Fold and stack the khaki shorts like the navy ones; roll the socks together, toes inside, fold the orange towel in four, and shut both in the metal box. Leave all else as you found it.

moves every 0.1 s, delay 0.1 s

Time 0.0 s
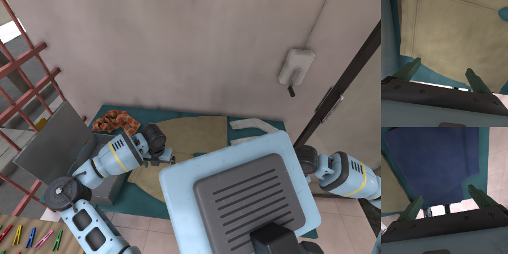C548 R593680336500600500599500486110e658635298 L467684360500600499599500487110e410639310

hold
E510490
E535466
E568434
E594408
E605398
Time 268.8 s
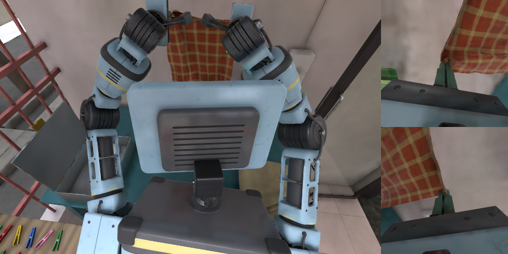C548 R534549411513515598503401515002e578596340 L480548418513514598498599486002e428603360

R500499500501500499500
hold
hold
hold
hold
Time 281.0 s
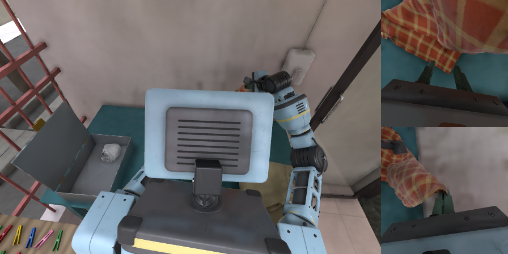C548 R569633446476562575490422561002e610645349 L541694422502598522599501484047e479663368

hold
L500500500500500500500
hold
hold
hold
hold
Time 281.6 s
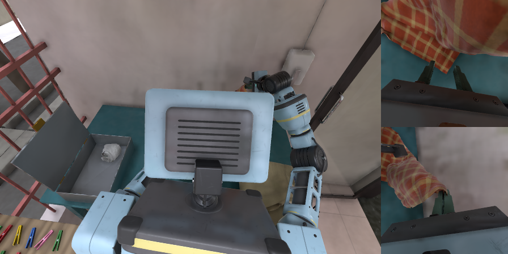C548 R569633446476562575490422561002e610645349 L542694422502598521599500487047e481662367

hold
hold
hold
L502503498499502500500
L503508496498505500500
L505511495498508501500
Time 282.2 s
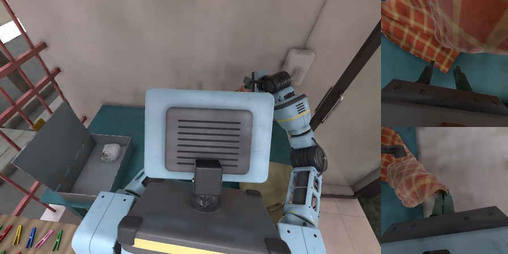C548 R569633446476562575490422561002e610645349 L543695421503598520599500484047e481662367

L505513494497510502500
L506516492496511502500
L506517492496512502500
L505516494497512501500
L504513496497511501500
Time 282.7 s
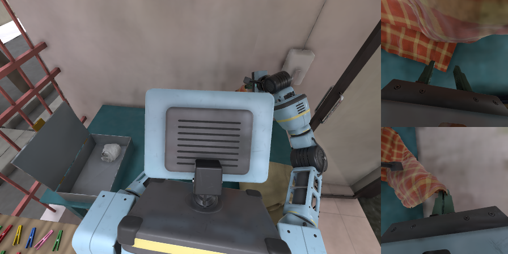C548 R569633446476562575490422561002e610645349 L545703417503599513593502465047e484664365

L501512498498507501500
L501510499
L500509500
L500507500
L499506500
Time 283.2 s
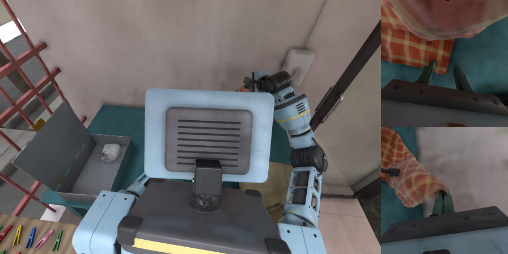C548 R569633446476562575490422561002e610645349 L546709416503599510590502457047e485666364

L499505500
hold
hold
L499501501500500500494
L498502502500500500488
L497502502
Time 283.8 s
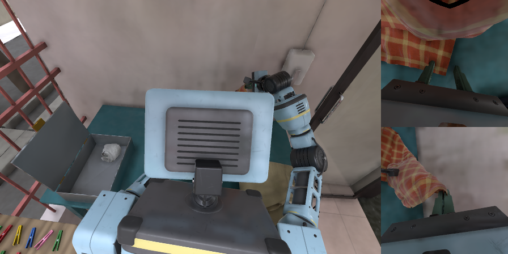C548 R569633446476562575490422561002e610645349 L546711416503599511590502457042e484668364

L497502501500500500494
L496502501
L497502501500500501492
L497502502
L497502501500500500495
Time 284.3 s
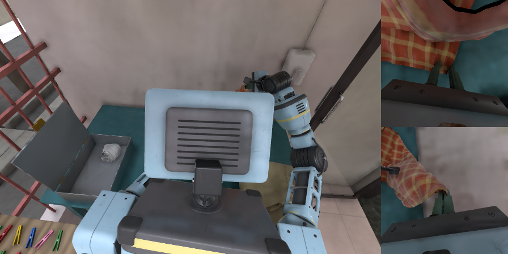C548 R569633446476562575490422561002e610645349 L544711417502599511590503457021e483668364

L496502502
L496502502500499501494
L496502502
L497502501500500501500
L498502501500500501497
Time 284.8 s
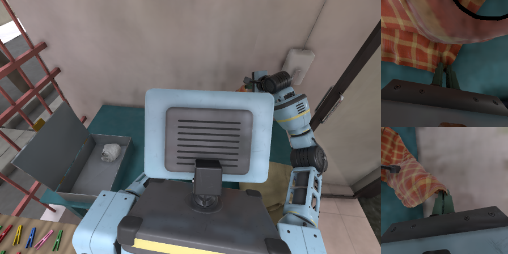C548 R569633446476562575490422561002e610645349 L543711418501599511590504457009e483668365

hold
L500502500500500500504
L500502500500500500495
hold
hold
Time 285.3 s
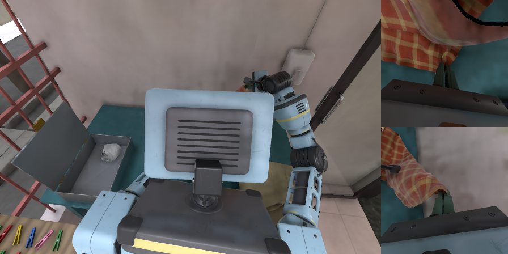C548 R569633446476562575490422561002e610645349 L542711418500599512590505457003e483668365

hold
hold
hold
hold
hold
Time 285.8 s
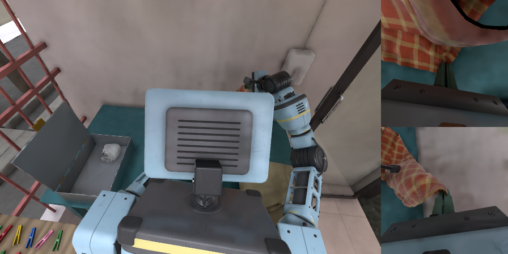C548 R569633446476562575490422561002e610645349 L542711418500599512590505457002e483668365

hold
hold
hold
hold
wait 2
R500500499497502504500 L498498500500501499500
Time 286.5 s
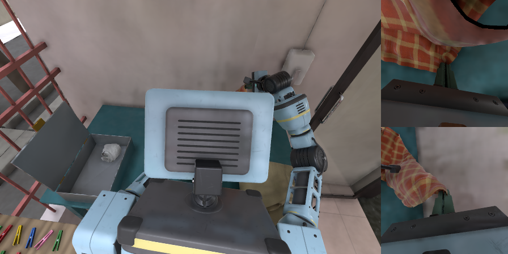C548 R569633446476562575490422561002e610645349 L542711418500599512590505457002e483668365

R500501498494503508500 L497494499501502498500e489501505
R500500497493504509500 L496491499501502498500e487500505
R500500496492504509500 L497489499502502498500
R500500496492504509500 L497488499502502498500
R500500496492504510500 L496488500502502498500
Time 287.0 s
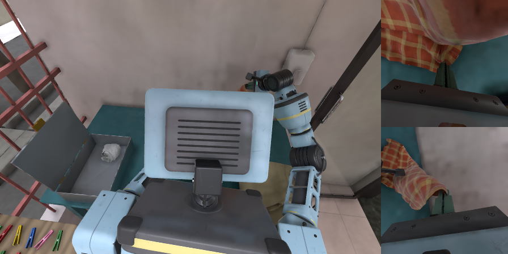C548 R569633444472565571504427569002e609644350 L541707418503599514589503455002e478668367

R500500496492505510500 L496487500501503498500
R500500496492505510500 L496487499501503498500
R499500496492505510500 L496486499502503498500
R499500495492505511500 L495486499502503498500
R499500494491505510500 L494485499502503498500
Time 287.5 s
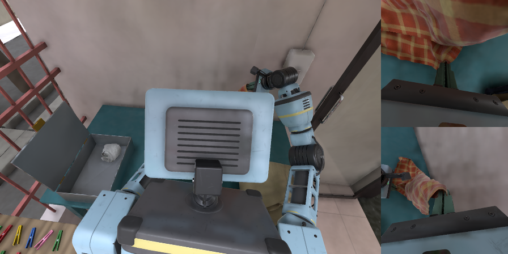C548 R569633442465569564523441577002e608643350 L539700418508598517587501451002e473669369

R499500494491505510500 L493484499503503498500
R498500493490505509500 L491483499505505501500
R499501493490506509500 L488483499507507503500
R498500492490506508500 L486482499508507504500
R498500491490506508500 L483480498508507505500e480489507
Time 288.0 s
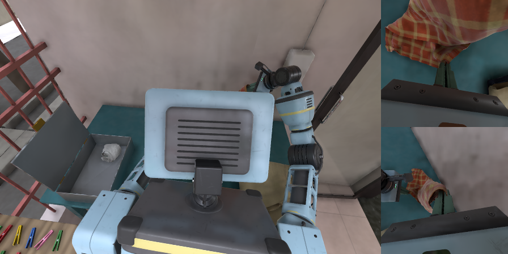C548 R568633439458571556541460582002e607643351 L534691417510596524582505443002e466668371

R497499490490506509500 L481479497508508505500e473481509
R497500489489506509500 L479479497508508505500e469477508
R497500489489506509500 L477478497508508505500e467474506
R496500489489506509500 L475478497508508505500e466472504
R497500489489507508500 L474478497508508505500e467474502
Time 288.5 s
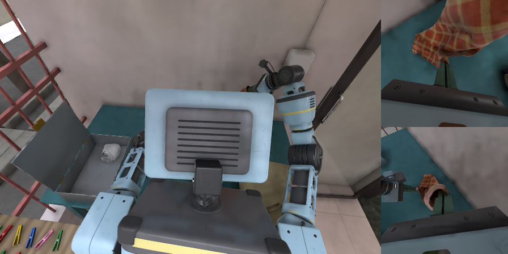C548 R566633433451573547556485581002e607643351 L523679416507592539572522434002e452658375

R497500488489506508500 L473478496508508505500e468481499
R497500488489506508500 L472478496509509505500e467483497
R496500487489507507500 L472478496509509505500e466479495
R496501486488507507500 L471479496508508505500e469482494
R497500486488506507500 L472479497508508505500e471488493
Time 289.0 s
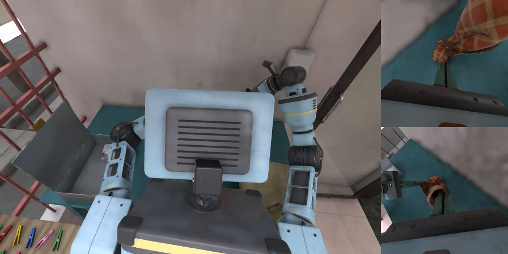C548 R564633427445574539567510574002e607645351 L508667415507585553558540429002e433646375

R497500486489506508500 L473481497509508505500e472492492
R496500486489507508500 L473481497509508505500e470492490
R496500486488507507500 L475483497508508505500
R496500487488506507500 L476484498506507505500
R496500487488506507500 L476487498504506506500
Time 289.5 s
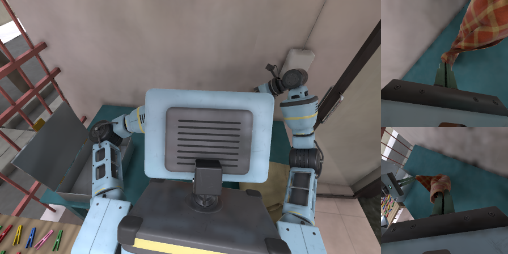C548 R562633419439573531572535560002e609648350 L493656413509576565543556429002e417641371

R496501487487506506500e506501497 L477488498503506506500
R495501487487506506500e510498495 L477488497503505506500
R495501487487505507500e507500497 L477488497503505505500
R496501488487505507500 L477489498503505505500
R495502489487505506500 L477490498502505505500
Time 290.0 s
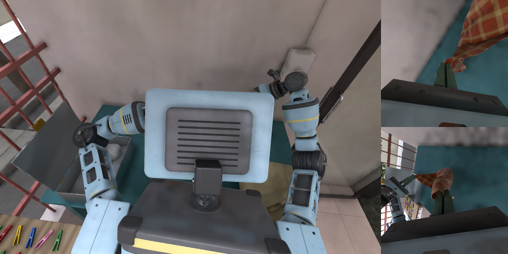C548 R559633412432570522572556541002e612649348 L480649412509572569529565429002e405639365

R495502489487505506500 L478491498502505505500
R496501489488506506500 L479491498503505506500
R496501491487506505500 L479491499503505505500
R496501492487505505500 L480491499502505505500
R496501493487504504500 L480492498502504505500
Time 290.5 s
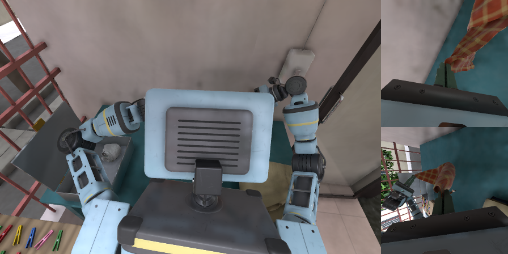C548 R556634406426566513567572517002e613653348 L468644412509569572515570431002e395638358

R497501493486503504500 L481492498502504505500
R496501493486503504500e502499499 L481492499502504504500e485497485
R496502494486504503500e506497497 L482493499502504504500
R497501494486504503500e504498498 L483493498502504504500
R497501494487503503500 L484493499502504504500
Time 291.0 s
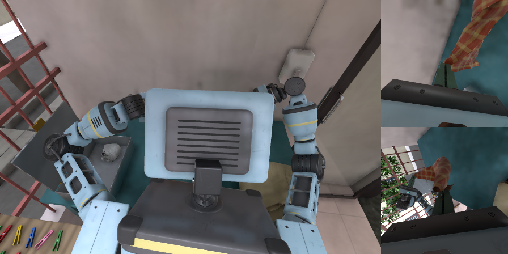C548 R554635403421562502562578493002e613653347 L458640411509567574504574433002e387637351

R497501495487503503500 L484493499502504504500
R497501495487503503500 L484494499502504504500
R497501495488503503500 L486494499502503503500
R497501496489503503500 L488495499501503503500
R498500497493502502500 L493497499
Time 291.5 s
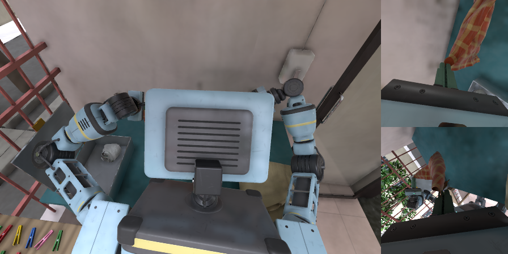C548 R552635400417556493555578471002e613655347 L449636411510564576494576436002e381638345

hold
hold
L500500500
hold
hold
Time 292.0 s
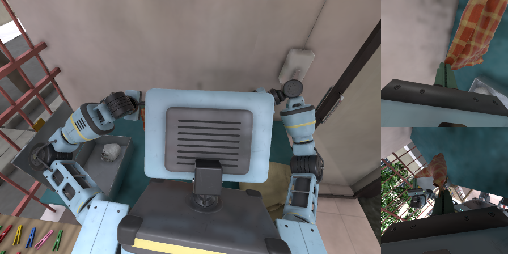C548 R552635399416554491553577465002e613656347 L447636410510564576491576436002e380638344

hold
hold
hold
hold
hold
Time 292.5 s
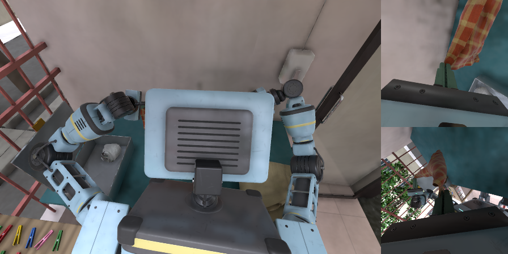C548 R552635399416554491553577465002e613656347 L447636410510564576491576436002e380638344

hold
hold
hold
hold
hold
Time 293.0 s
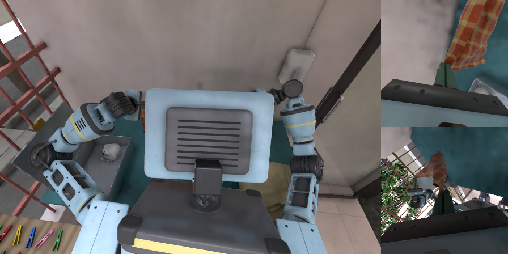C548 R552635399416554491553577465002e613656347 L447636410510564576491576436002e380638344

hold
hold
hold
hold
hold
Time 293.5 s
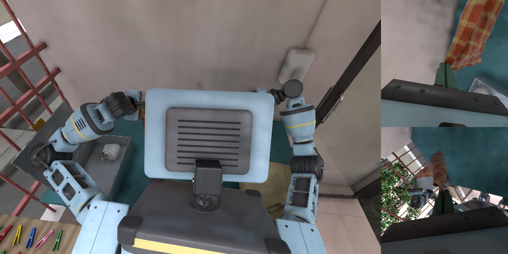C548 R552635399416554491553577465002e613656347 L447636410510564576491576436002e380638344

hold
hold
hold
hold
hold
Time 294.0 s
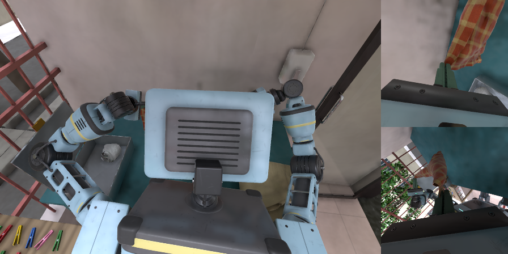C548 R552635399416554491553577465002e613656347 L447636410510564576491576436002e380638344

hold
hold
hold
hold
hold
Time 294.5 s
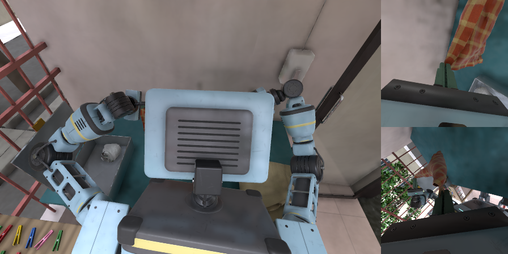C548 R552635399416554491553577465002e613656347 L447636410510564576491576436002e380638344

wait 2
B501500500
B509500500
B523500500
B536500500
B542500501
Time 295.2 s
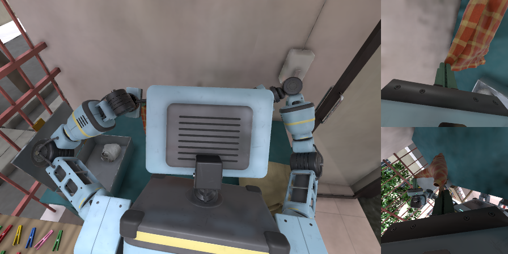C548 R552635404416554492553577465002e614656352 L448635416510564576491577436002e381638348

B537500501
B521500500
hold
hold
L500498498501500500500
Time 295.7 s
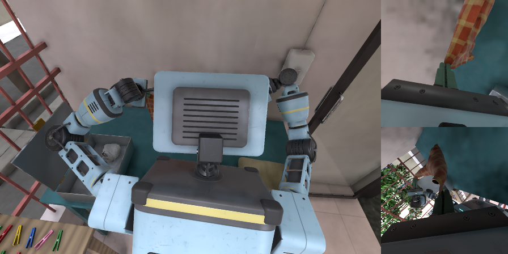C548 R554635418416554491553577465002e615656367 L450636430510565576491576436002e383638363

hold
hold
hold
hold
hold
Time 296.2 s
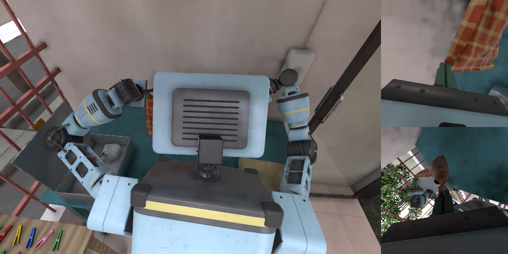C548 R554635418416554491553577465002e615656366 L450635429510564576492577436002e382638362

hold
hold
hold
hold
hold
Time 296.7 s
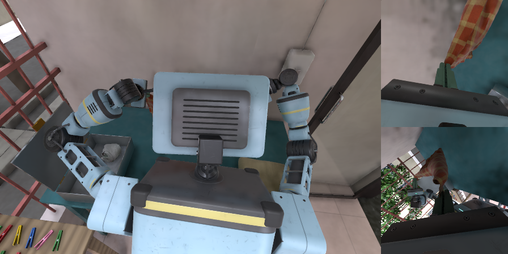C548 R554635418416554491553577465002e615656366 L450635429510564576492577436002e382638362

hold
hold
hold
hold
hold
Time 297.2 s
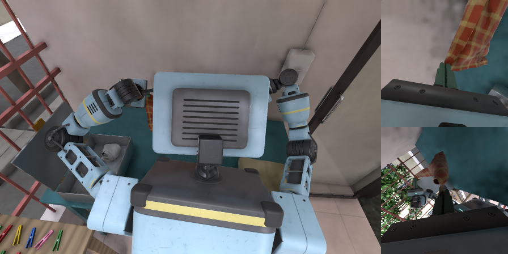C548 R554635418416554491553577465002e615656366 L450635429510564576492577436002e382638362

hold
hold
hold
hold
hold
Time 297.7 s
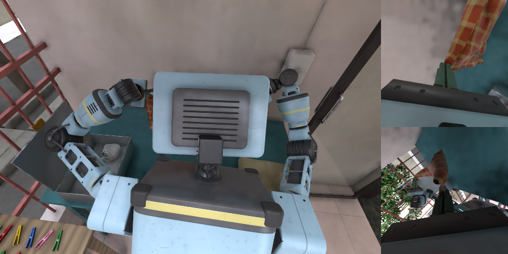C548 R554635418416554491553577465002e615656366 L450635429510564576492577436002e382638362

hold
hold
hold
hold
hold
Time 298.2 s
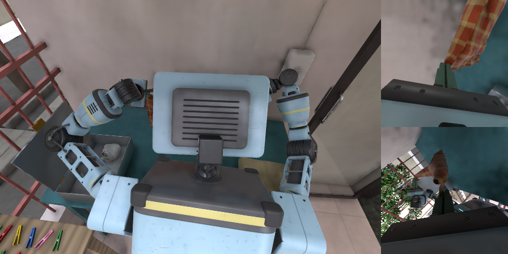C548 R554635418416554491553577465002e615656366 L450635429510564576492577436002e382638362

hold
hold
hold
hold
hold
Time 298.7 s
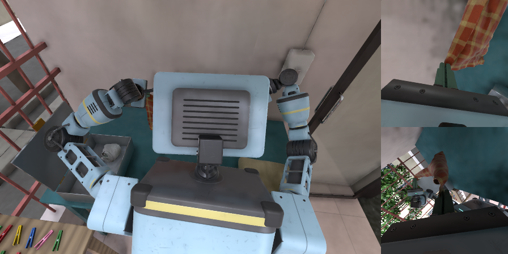C548 R554635418416554491553577465002e615656366 L450635429510564576492577436002e382638362

hold
hold
hold
hold
hold
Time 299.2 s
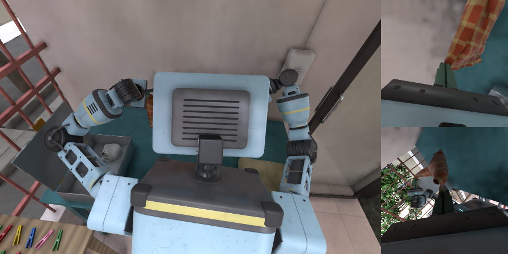C548 R554635418416554491553577465002e615656366 L450635429510564576492577436002e382638362

hold
hold
hold
hold
hold
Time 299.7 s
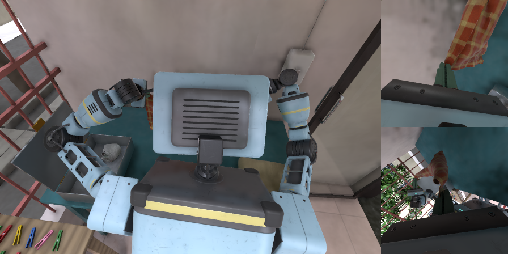C548 R554635418416554491553577465002e615656366 L450635429510564576492577436002e382638362

hold
hold
hold
R501502508504500499500 L500502508
R502505516507500498500 L500504517499500500500
R502507522510500497500 L501506525498500500500
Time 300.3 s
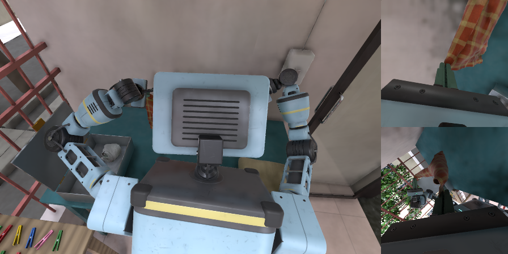C548 R554636419417554492554578467002e615656366 L450636430510564576491577436002e383638363

R502507526512500497500 L501506529498500500500
R502507528514501497500 L501507530
R503507530515501496500 L500508532498500501500
R503508531515500496500 L500508533498500501500
R503508531514500496500 L501507533498500500500
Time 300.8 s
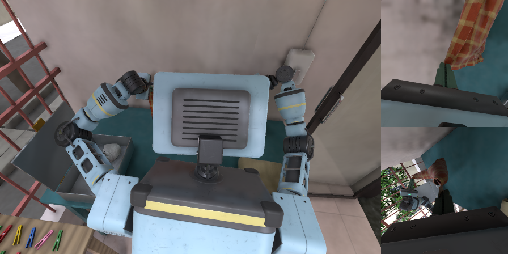C548 R556640433420560505559579485002e611652369 L451640446510567573491574433002e389640370

R503507529514501496500 L501507531e514497513
R503506526513501497500 L501507528499500501500
R503506523511500497500 L500505524499500501500
R502505519509500498500 L500505520499500500500
R501502511 L500502511
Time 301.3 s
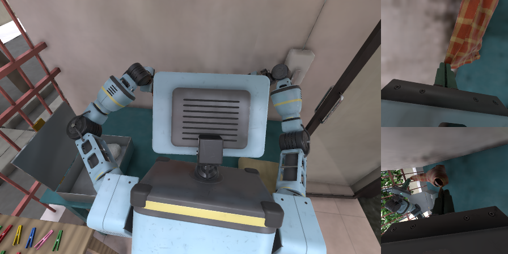C548 R558644448425563520565576504002e606648371 L451643462509570571490571431002e397640377

R501500503502501499500 L500500503
L500499500500500500500
R500500499500500500500
hold
hold
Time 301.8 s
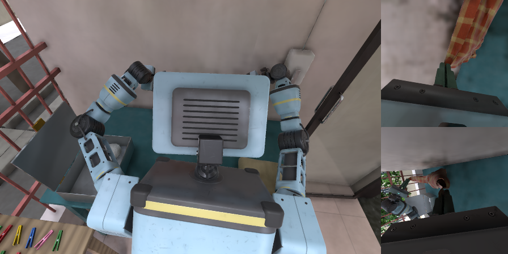C548 R559644451426563524566575507002e605648371 L451644465509570570491571430002e398640378

hold
hold
hold
hold
hold
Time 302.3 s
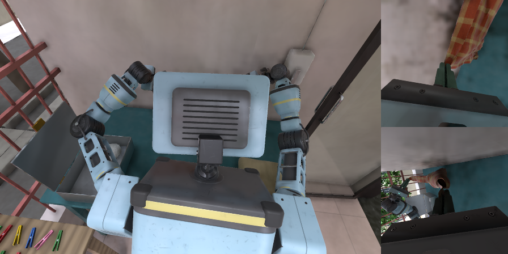C548 R559644451426563523566575507002e605648372 L452644465510570570491571430002e398640378

hold
hold
hold
hold
hold
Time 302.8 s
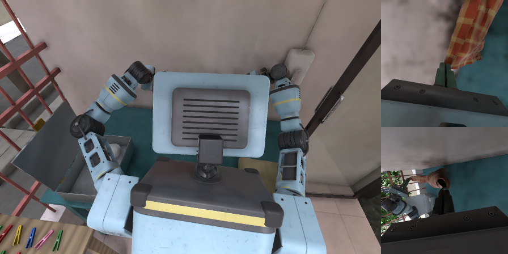C548 R559644451426563523566575507002e605648372 L451644465510570570491571430002e398640378

hold
hold
hold
hold
hold
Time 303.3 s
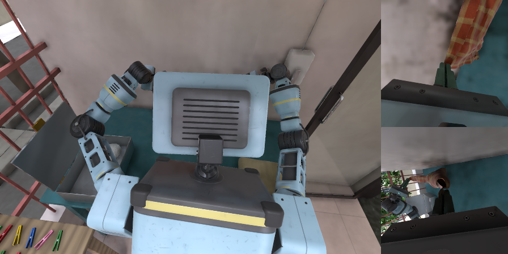C548 R559644451426563523566575507002e605648372 L451644465509570570491571430002e398640378

hold
hold
hold
hold
hold
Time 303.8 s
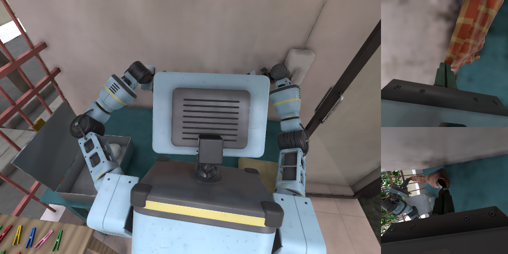C548 R559644451426563523566575507002e605648372 L451644465509570570491571430002e398640378

hold
hold
hold
hold
hold
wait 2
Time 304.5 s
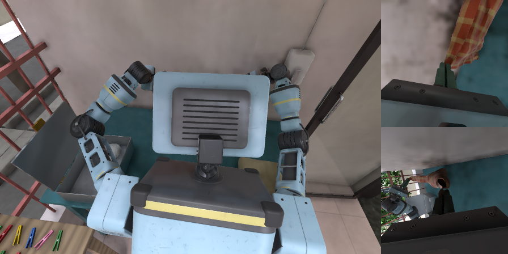C548 R559644451426563523566575507002e605648372 L451644465510570570491571430002e398640378

hold
hold
R499493483497500501500 L498493483499500500500
R498485466495500502500 L496485465497500501500
R497479454494499502500e524508489 L494479454497500501500
R496479450493499502500 L494479451497500500500
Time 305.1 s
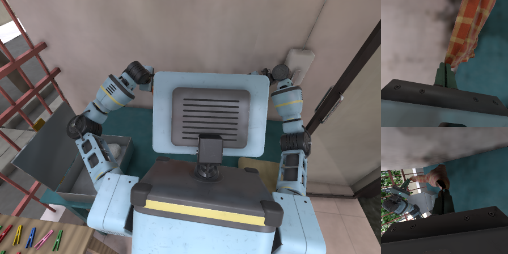C548 R558641444425563522565576504002e609651370 L450641458509572569490570429002e395639375

R496482450492499501500 L493483452496500500500e484491482
R497487459492499502500 L495487460496500501500e488489485
R500494493493499502500 L498494493496500501500e502492500
R504499528493499502500 L502499528
R504501544 L504502544498500500500
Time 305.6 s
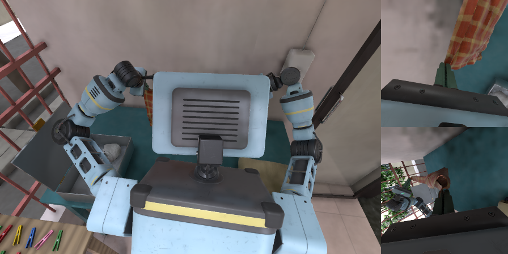C548 R556633424423562513562578495002e617652365 L447632439509575565490566425002e389634369

R503500541 L504501541
R501498512 L501499512
R498499479 L498499479
R497500460 L496499460
R496500455 L495499456
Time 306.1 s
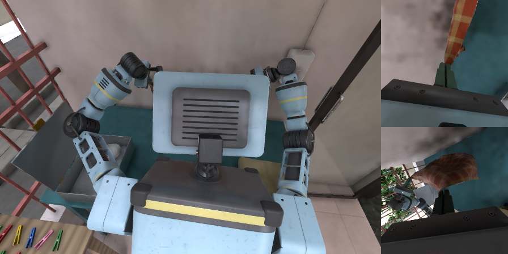C548 R557633435422562511561579492002e610647369 L449633449508576564490565424002e395634374

R498500479 L497501479
R502500515 L501501515e506497505
R503501539 L505501540e518494516
R503501544 L504500544
R502499526 L502499525
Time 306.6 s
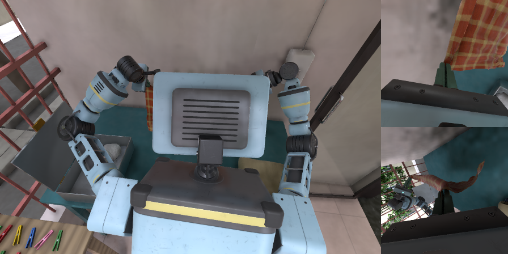C548 R557633432422561510561579492002e612649369 L448633447509577563490564424002e393634373

R499499492 L499499491
R498499466e525521489 L496499466
R497499456e529523485 L495499456
R497500462e522518487 L496500463
R499501486 L499501487
